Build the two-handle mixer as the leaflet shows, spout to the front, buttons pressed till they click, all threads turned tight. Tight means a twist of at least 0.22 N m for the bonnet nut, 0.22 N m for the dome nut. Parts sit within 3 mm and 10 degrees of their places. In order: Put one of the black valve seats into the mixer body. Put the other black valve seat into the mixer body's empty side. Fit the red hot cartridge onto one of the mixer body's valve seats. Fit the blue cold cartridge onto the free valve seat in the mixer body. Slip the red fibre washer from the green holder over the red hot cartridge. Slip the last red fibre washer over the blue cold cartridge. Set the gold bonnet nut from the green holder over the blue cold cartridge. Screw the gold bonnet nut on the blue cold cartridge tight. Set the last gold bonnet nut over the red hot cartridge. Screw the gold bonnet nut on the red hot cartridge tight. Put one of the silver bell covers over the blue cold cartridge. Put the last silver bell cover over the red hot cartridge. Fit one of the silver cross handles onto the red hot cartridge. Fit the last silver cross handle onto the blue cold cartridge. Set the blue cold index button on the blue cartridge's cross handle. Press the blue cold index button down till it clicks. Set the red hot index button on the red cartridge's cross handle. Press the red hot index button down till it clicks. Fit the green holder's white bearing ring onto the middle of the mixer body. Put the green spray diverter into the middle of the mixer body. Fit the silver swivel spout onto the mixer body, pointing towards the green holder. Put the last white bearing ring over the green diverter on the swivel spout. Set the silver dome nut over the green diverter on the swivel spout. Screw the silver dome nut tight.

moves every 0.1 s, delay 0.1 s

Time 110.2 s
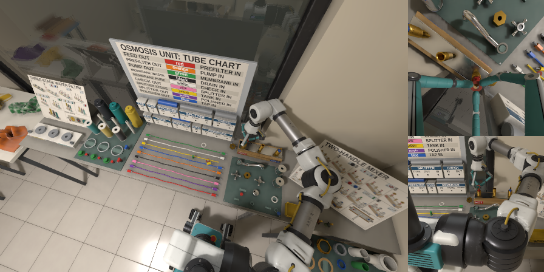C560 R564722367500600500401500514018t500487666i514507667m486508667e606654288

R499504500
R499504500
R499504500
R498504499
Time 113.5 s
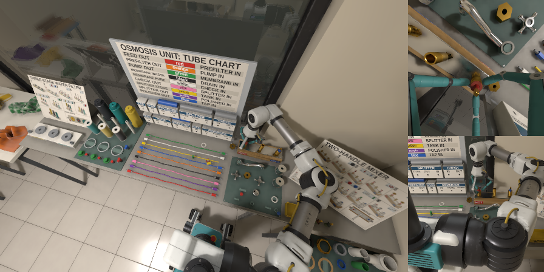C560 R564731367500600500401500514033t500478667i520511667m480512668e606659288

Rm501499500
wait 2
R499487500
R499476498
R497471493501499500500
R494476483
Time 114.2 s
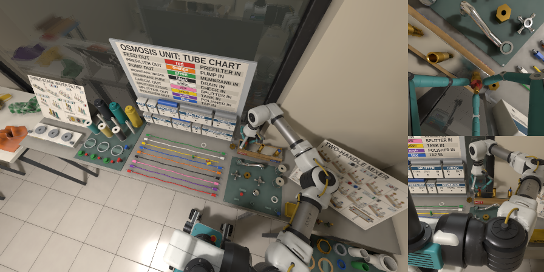C560 R563725366500600500401500514033t500478667i520511667m480511668e606656288

R489484465500497501500
R484490449500496501500
R480493436500495502500
R479495432500494502500
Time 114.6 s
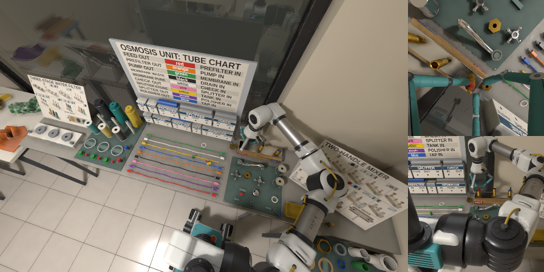C560 R559721353499600501401499510033t500478667i520511667m480511668e614655281

R479495438499492503500
R482496450499490503500
R486496469499490503500
R491497488499490503500
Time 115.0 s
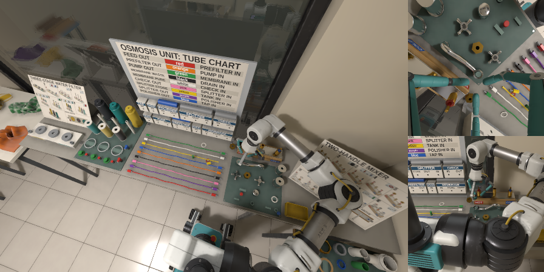C560 R553720336496600501400496500033t500478667i520511667m480511668e620656274

R496497511500487504500
R500497530500484505500
R501498541501481505500e487502515
R501498543501480505500
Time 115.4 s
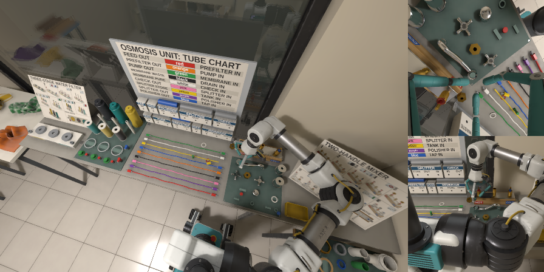C560 R552720341491600500401492487033t500478667i520511667m480511668e618657277

R500499533501483505500
R499499520501486504500
R497499508501490503500
R497499502501491502500
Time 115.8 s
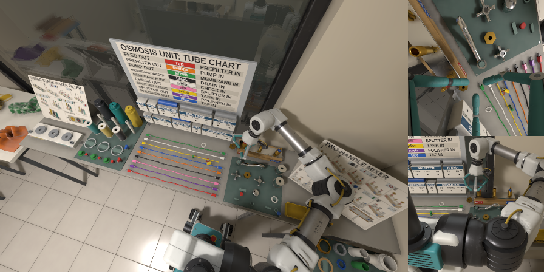C560 R553720351486599498406486468033t500478667i520511667m480511668e614658280

R496499499501492502500
R496499497501492502500
hold
hold
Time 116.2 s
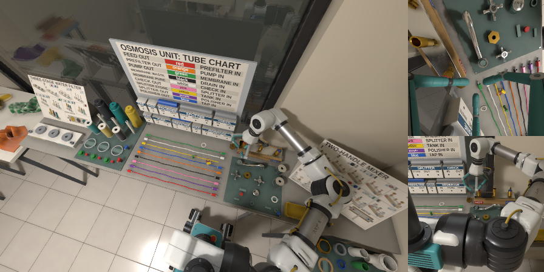C560 R552720351484599498410484460033t500478667i520511667m480511668e615659280

hold
hold
Rt500499501
Rt500490511i507504510m493504510
Rt500468526i526515526m474515526
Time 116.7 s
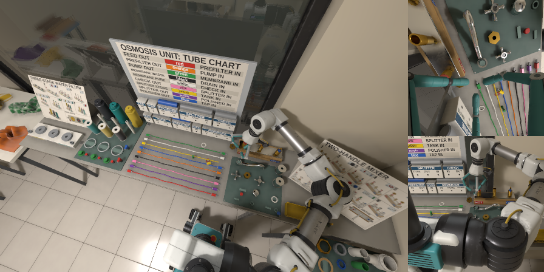C560 R551720350483599498410484458037t500475670i521512670m478512670e615659280

Rt500444530i549528531m452528531
Rt500445520i553531520m447531520
Rm465520506
Rt500483499i515509499m485509499
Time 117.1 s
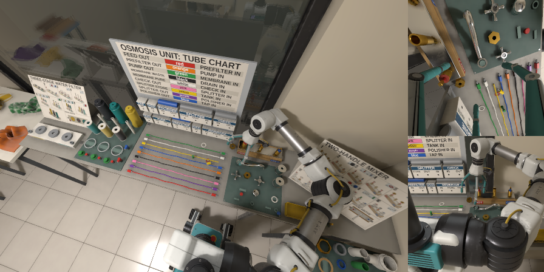C560 R551720350483599498410484459170t500411701i580546700m420546700e615659280

hold
Rt500495499
R498499499t500503500i498498500m502499500
R494500499500499500500t500510500i493496500m507496500
R488501498t500513500i489494500m510494500
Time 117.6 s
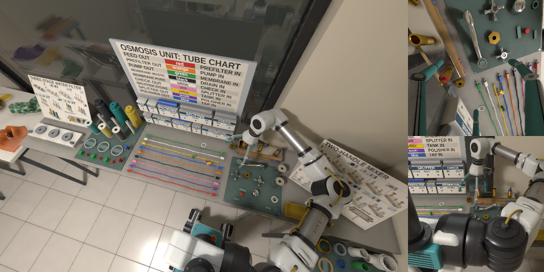C560 R551720350483599498410484459175t500407699i582547700m419547700e615659280

R480503497500498501500t500512500i490494500m510494500
R473505496500497501500t500512500i490494500m510494500
R466506495500497501500t500512500i490494500m510494500
R463507494500497501500t500512500i490494500m510494500
